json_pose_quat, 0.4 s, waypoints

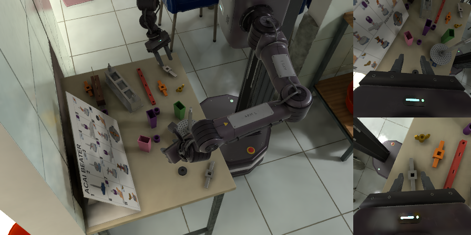R 371 -59 65, -27 42 -87, 84 55 0, 46. L 459 461 185, 30 -57 -76, -89 -46 0, 44. Base. Camera 568 1048 1240, -12 -55 -83, -98 22 0
{"right": {"position": [0.371, -0.059, 0.065], "rotation": [0.226, -0.459, -0.850, -0.125], "gripper": 0.046}, "left": {"position": [0.459, 0.461, 0.185], "rotation": [0.179, 0.804, -0.486, 0.293], "gripper": 0.044}, "base": [0.000, 0.000, 0.000]}

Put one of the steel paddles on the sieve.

{"right": {"position": [0.370, -0.057, 0.020], "rotation": [0.230, -0.461, -0.849, -0.119]}, "left": {"position": [0.459, 0.462, 0.185], "rotation": [0.179, 0.803, -0.486, 0.293]}}
